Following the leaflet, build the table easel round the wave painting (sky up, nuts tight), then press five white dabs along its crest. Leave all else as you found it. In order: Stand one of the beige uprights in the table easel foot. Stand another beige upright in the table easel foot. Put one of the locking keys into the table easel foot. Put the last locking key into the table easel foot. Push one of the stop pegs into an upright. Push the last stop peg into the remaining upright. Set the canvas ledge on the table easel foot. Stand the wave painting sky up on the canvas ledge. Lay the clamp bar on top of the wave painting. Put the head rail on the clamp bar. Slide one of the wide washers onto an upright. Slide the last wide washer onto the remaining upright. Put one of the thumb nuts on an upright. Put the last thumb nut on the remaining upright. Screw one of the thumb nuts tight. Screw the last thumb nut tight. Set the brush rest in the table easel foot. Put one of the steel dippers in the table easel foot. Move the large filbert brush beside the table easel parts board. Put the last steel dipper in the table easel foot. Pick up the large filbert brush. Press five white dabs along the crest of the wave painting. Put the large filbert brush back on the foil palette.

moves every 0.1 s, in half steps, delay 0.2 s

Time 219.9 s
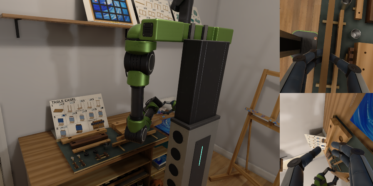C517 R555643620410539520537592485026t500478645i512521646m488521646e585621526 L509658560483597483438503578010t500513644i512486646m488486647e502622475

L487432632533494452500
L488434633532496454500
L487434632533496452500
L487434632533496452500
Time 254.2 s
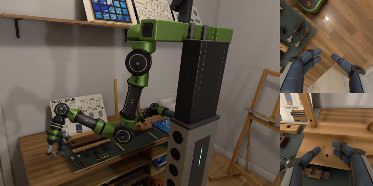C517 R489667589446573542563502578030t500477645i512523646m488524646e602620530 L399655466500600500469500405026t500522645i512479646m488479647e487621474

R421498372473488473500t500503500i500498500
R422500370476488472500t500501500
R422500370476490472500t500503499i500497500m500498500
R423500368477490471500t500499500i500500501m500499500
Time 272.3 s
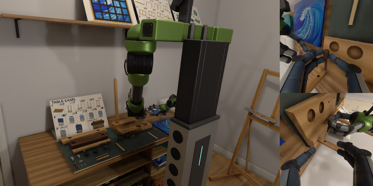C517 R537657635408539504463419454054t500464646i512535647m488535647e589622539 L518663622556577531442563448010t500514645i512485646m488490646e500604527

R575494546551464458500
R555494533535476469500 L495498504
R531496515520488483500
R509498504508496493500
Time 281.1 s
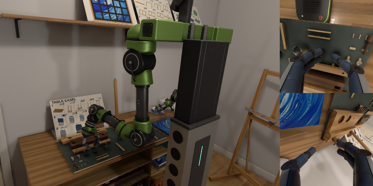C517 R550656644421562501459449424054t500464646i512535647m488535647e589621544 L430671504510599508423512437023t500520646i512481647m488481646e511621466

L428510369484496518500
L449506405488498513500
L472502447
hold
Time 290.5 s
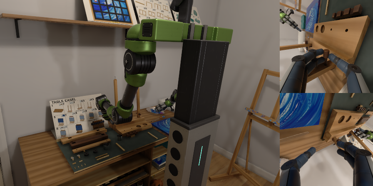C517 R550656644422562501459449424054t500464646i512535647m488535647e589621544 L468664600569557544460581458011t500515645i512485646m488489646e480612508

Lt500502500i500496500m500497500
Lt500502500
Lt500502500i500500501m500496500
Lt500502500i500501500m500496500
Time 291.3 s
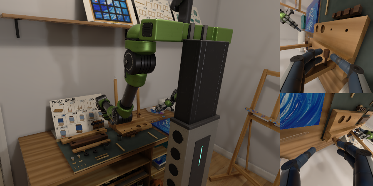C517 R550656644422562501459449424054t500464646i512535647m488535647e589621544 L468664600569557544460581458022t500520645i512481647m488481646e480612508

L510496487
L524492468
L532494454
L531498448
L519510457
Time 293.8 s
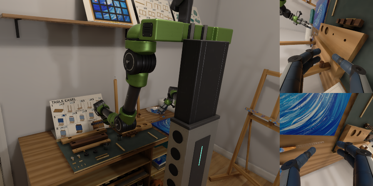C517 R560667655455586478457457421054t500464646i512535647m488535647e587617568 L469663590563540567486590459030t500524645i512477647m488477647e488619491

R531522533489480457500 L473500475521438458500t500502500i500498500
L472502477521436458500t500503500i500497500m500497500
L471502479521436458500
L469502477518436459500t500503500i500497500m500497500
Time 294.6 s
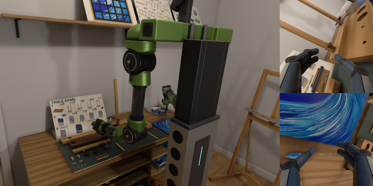C517 R567671661483593467456463418054t500464646i512535647m488535647e583612580 L458663584509503600551586493041t500530646i512472647m488472647e502622472

L461506481518438459500t500502500
L461506481518438459500t500503500i500497500m500497500
L457506481518436456500
L456504482518438456500t500503500i500497500m500497500
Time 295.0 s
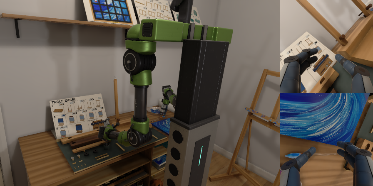C517 R567671662483593467456463418054t500464646i512535647m488535647e583612580 L450664582473495596567571523046t500532646i512469647m488469647e508621466

L456504482518438456500
L456504482517438458500t500503500i500497500m500497500
L455506484516438455500
L453506483516440455500t500503500i500497500m500497500
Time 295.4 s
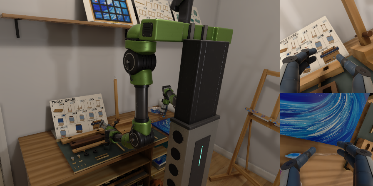C517 R567671662483593467456463418054t500464646i512535647m488535647e583612580 L441665579436499577568546557053t500535646i512466647m488466647e509621462

L451504481516440455500
L450502483515440456500t500503500i500497500m500497500
L450502483513438455500
L449502485513438455500
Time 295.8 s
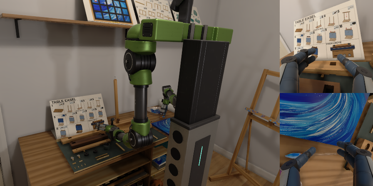C517 R567671662483593467456463418054t500464646i512535647m488535647e583612580 L433666576417511555555526579057t500538645i512464647m488464647e507621462

L450502483515438454500
L452502484515440454500
L454502485513440452500
L454502485510440453500
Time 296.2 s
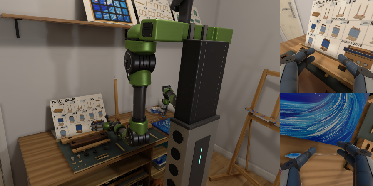C517 R567671662483593467456463418054t500464646i512535647m488535647e583612580 L423668573408534521524506597060t500539645i512462647m488462647e504621467

L454500485510440453500
L454498485510440450500
L454498485510440450500
L452498484510440450500
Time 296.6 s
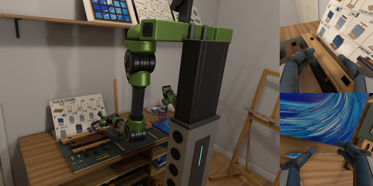C517 R567671662483593467456463418054t500464646i512535647m488535647e583612580 L416669570419558493490498600060t500539645i512462647m488462647e499621477

L453498483510442450500
L450496480510442450500
L450496480511442448500
L451496481510446450500
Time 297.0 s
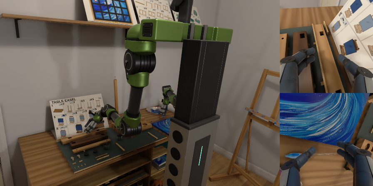C517 R567671662483593467456463418054t500464646i512535647m488535647e583612580 L408669567445579474457500590060t500539645i512462647m488462647e492620489

L466498485506462465500
hold
hold
L501498498501498498500
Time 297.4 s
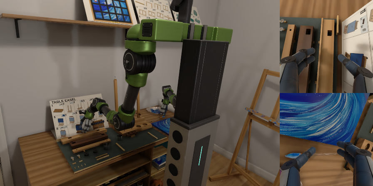C517 R567671662483593467456463418054t500464646i512535647m488535647e583612580 L403669565467589468440507580060t500539645i512462647m488462647e483616498

hold
L500498500
hold
hold
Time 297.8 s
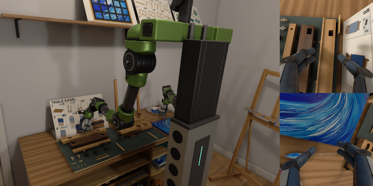C517 R567671661483593467456463418054t500464646i512535647m488535647e583612580 L404669565468589468440507579060t500539645i512462647m488462647e483616498

R500498500 L498498499
L498498499
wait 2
L500534497
L500566497
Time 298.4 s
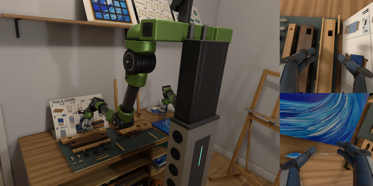C517 R567671662483593467456463418054t500464646i512535647m488535647e583612580 L403669565468589468440507580060t500539645i512462647m488462647e483616499

L500578497
L500562497
L501536498
hold
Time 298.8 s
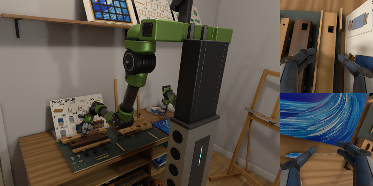C517 R567671662483593467456463418054t500464646i512535647m488535647e583612580 L403680565468589467440507579060t500539645i512462647m488462647e482616500

hold
Lt500496500i500504500m500504500
Lt500495500i500505500m500505500
Lt500495500i500505500m500505500
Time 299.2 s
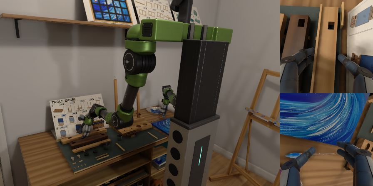C517 R567671662483593467456463418054t500464646i512535647m488535647e583612580 L403682565468589468440507580059t500539645i512463647m488463647e482616500

Lt500495500i500501500m500505500
Lt500495500m500505500
Lt500498500m500501500
Lt500491498i500509499m500508499
Lt500481494i500517496m500516496
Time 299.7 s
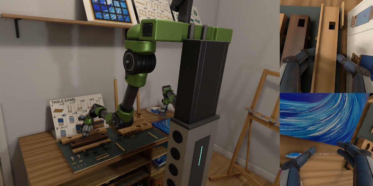C517 R567671662483593467456463418054t500464646i512535647m488535647e583612580 L403682565468589468440507580046t500531645i512467647m488468647e482616500

Lt500473490i500523494m500523494
Li500521494
Lt500473491i500522494m500523494
Lt500474491
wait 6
R501526498 L502458497
R501552498 L501418498
R504570495 L500378510497496500500
R506564492 L502362524497492498500
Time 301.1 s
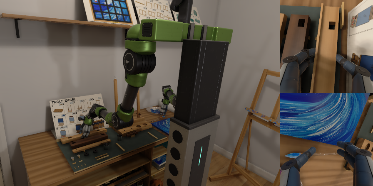C517 R567673662483593467456463418054t500464646i512535647m488535647e583612580 L403679565468589468440507579046t500531645i512467646m488468647e482616499

R511544486 L501356546495488496500
R513518480 L504356562496488495500
R510482483 L507358578496490495500
R506454489 L512360584498490496500
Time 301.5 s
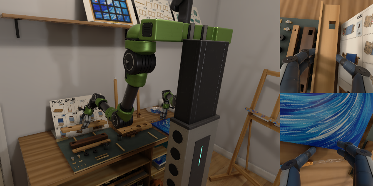C517 R568683660483593467456463418054t500464646i512535647m488535647e583612579 L404655571471589464436509576046t500531645i512467646m488468647e479613506

R506440495500506503500 L518362586498492496500
R509444492501514508500t500501500i500499500m500499500 L525364588498494496500
R521460481502532517500t500505499i500497500m500497500 L529364589498496496500
R534476468502548524500t500503500i500498500m500498500 L533366587498496496500
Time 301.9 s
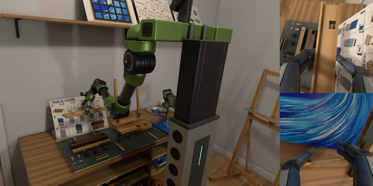C517 R569676659480593468455463419055t500463646i512535647m488535647e584614577 L406632585474589462433512573046t500531645i512467646m488468647e474604521

R554486450502560531500t500504499i500497499m500496499 L537366585497498498500
R566492434501566533500t500501500i500498500m500498500 L542366581
R577494423501568533500t500503500i500497500m500497500 L548366580498502499500
R579496417502568531500t500500501i500501500m500500501 L552368578498502499500
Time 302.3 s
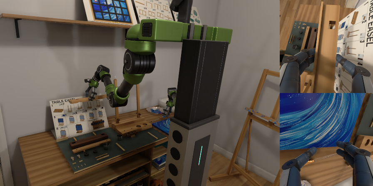C517 R574673654461589477441457432048t500467645i512532646m488532646e589618566 L411613598476588460432514572046t500531645i512467646m488468647e472590537

R582496414502568531500t500504500i500498500m500497500 L558370576498504499500
R581496411501568528500t500501500m500498500 L567374574498504499500
R579496410501568528500t500504499i500497500m500496499 L576378572497506500500
R579496407501568528500t500501500m500498500 L588384570497506500500
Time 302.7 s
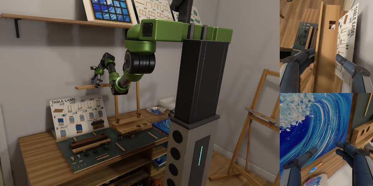C517 R587672641440580498428445458044t500469646i512531646m488531647e591621548 L420591612476588459433515572046t500531645i512467646m488468647e473574550

R576496407501568528500t500504500i500498500m500497500 L602394563497506500500
R573496408501568528500t500501500i500498500m500499500 L614406557499506502500
R571498408501568528500t500503500i500497500m500498500 L630426546497506500500
R569500410503568527500t500499500i500499500m500500501 L641442538498506499500
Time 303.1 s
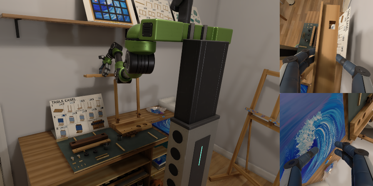C517 R602671625432568528428431491038t500473645i512528646m488527646e585621532 L437571625474587458435517575046t500531645i512467646m488468647e481558560

R564506413503568527500m500500501 L649458524496508495500
R560514420503568527500m500501500 L649468514498506493500
R547526430503568527500 L626486504499506492500
R536538442504568528500m500500499 L593506499499504492500
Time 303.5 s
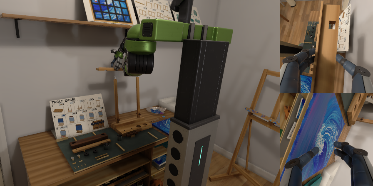C517 R612672613437558552439422513038t500472645i512527646m488527647e574619525 L458563630473586458438518577046t500531645i512467646m488468647e494551564

R521550458505566531500 L551536498500504493500
R509562472508566533500 L520556500
R494570488509564534500 L503550500
R484570498511560536500 L500530497
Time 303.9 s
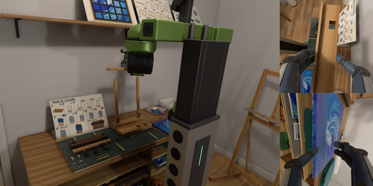C517 R618678605453546575462412530038t500472645i512527646m488527646e565617526 L474565631475587458441521578046t500531645i512467646m488468647e499553563

R486550502508544526500
R493526500 L501498496500500500500
hold
hold
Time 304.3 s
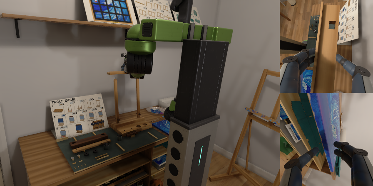C517 R617688605473534590490406533038t500472645i512527646m488527646e561616525 L474571631476587458441521578046t500531645i512467646m488468647e499556563

L500498497
hold
L499504494501498498500
L500516493505498496500
L501528488506496495500t500475492m500524493
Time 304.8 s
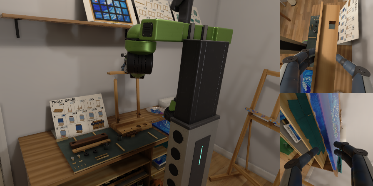C517 R617689605473534590491406533038t500472645i512527646m488527646e561616525 L474571631476587458441522578046t500531645i512467646m488468647e499555563

L501534488
L503534490
L503536492
L503536492
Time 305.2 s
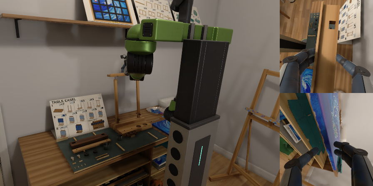C517 R617689605473534590491406533038t500472645i512527646m488527646e561616525 L474577630478589460440521578046t500531645i512468646m488468647e499561561

L503538492
L506550489
L508578486
L510602483
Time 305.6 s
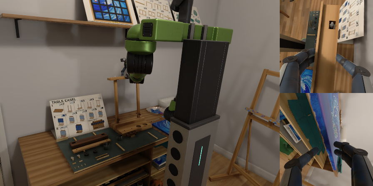C517 R617689605473534590491406533038t500472645i512527646m488527646e561616525 L474582630478589460440521578046t500531645i512468646m488468647e499565559

L510616483
L510620483
L510620483
L511622481
